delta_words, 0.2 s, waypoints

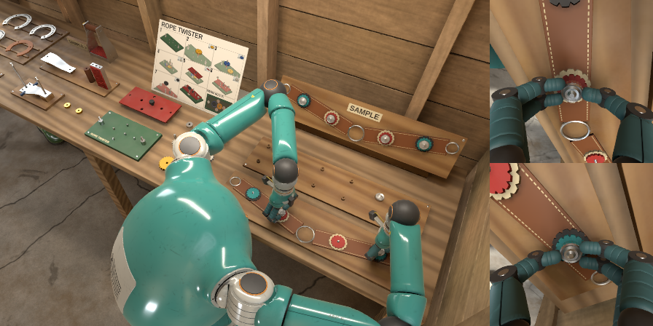R 375 1068 464, -1 100 0, 84 0 55, 22, tips 0 -21 129, 12 18 130, -12 17 131. L 83 1070 605, -2 100 0, 76 2 65, 21, tips 0 22 129, 12 -16 131, -12 -18 131. Base. Camera 1949, -2 80 61, 100 3 0

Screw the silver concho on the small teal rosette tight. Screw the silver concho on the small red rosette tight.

R left 1 down 1 cw 29 close 15t500508496i500494497m500494496 L down 1 away 1 tipnear 1 cw 29 close 15t500490496i500510495m500511495 B500500500
